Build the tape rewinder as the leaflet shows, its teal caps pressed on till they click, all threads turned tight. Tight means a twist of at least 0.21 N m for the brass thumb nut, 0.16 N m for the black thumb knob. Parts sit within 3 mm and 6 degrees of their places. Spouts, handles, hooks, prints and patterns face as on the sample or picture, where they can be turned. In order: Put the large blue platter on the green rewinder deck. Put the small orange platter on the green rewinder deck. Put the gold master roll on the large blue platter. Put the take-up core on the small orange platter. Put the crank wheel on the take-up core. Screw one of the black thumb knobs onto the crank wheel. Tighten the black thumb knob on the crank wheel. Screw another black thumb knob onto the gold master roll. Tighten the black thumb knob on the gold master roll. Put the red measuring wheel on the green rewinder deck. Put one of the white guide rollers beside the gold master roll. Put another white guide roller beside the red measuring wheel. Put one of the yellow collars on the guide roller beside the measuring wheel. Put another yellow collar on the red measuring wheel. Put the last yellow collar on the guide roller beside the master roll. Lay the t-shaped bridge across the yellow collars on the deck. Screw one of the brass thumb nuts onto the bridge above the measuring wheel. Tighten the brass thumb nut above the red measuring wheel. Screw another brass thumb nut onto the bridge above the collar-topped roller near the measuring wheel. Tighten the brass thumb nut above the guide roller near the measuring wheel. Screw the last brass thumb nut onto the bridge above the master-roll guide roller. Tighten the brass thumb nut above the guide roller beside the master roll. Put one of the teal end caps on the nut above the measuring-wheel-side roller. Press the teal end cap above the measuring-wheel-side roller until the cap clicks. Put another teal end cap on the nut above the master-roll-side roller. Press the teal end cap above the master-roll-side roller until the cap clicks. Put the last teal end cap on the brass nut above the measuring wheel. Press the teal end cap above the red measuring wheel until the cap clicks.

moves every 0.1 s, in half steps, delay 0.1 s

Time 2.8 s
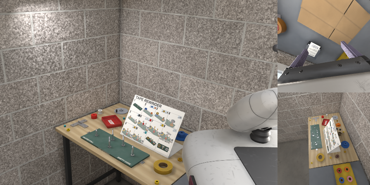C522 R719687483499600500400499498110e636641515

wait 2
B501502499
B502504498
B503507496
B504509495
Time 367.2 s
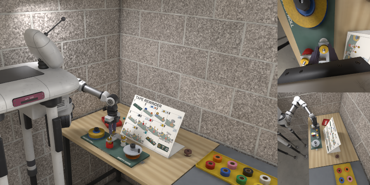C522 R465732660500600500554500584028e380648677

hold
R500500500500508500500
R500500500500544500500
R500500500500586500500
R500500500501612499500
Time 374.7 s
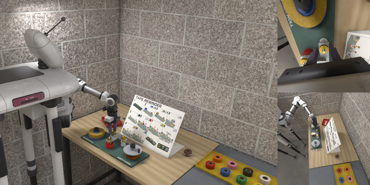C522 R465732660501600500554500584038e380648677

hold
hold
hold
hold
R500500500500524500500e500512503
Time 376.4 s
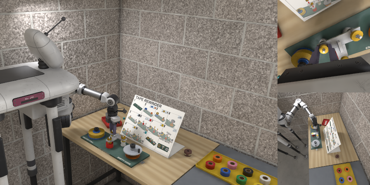C522 R466732660501600500541499409028e378657679

R494500500501622501500
R494500502501620501500
R494500502503620500500
R494500502503620500500
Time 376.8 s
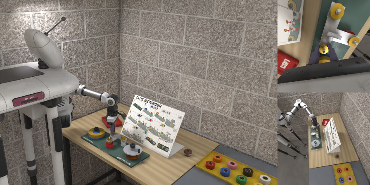C522 R466732659501600499470499405028e378659679

R494500502504622502500e501514501
R494500502504622502500
R496500504503620500500
R496500504503620500500
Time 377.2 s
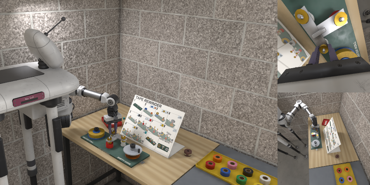C522 R466732659501600499409500458028e378662679

R496500504503620500500
R496500504503622500500
R496500504501620499500
R498500504501620499500
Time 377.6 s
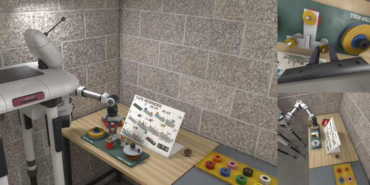C522 R465732659500600499413500548028e378663679

R498500504501620499500
R498500504501618499500
R498500504501614499500
R497500503501588499500
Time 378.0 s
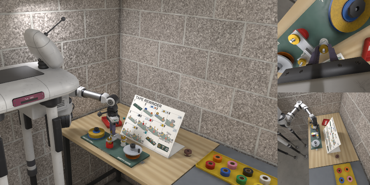C522 R465732660500600499475501597028e378665679

R499500501501546499500
R499500501
hold
hold
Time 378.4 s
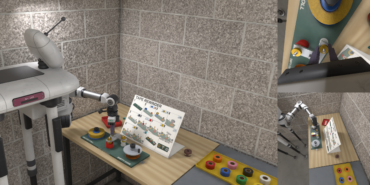C522 R465732660500600499505501600028e377665679

R499500501503500500510
hold
hold
hold
R500500500500478500500
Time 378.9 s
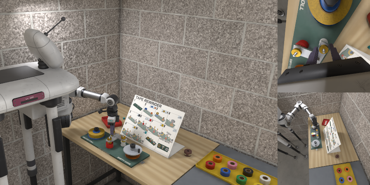C522 R465732660500600500505500600038e377665679

R500500500500440500500
R500500500499406499500e501500499
R500500500499388499500
R500500500497382500500
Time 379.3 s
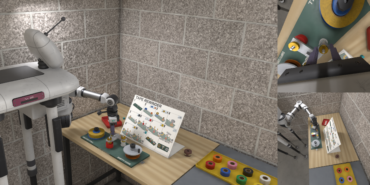C522 R465732660501600500462500592038e377664679

R500500500499380501500
R501500501500378500500
R501500501500378500500e500496500
R500500500499380499500
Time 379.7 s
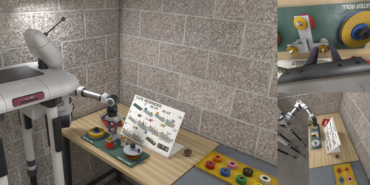C522 R465732660500600500410500543038e378662679

R500500500497380500500
R500500500499380501500
R500500500500378500500
R500500500500380500500
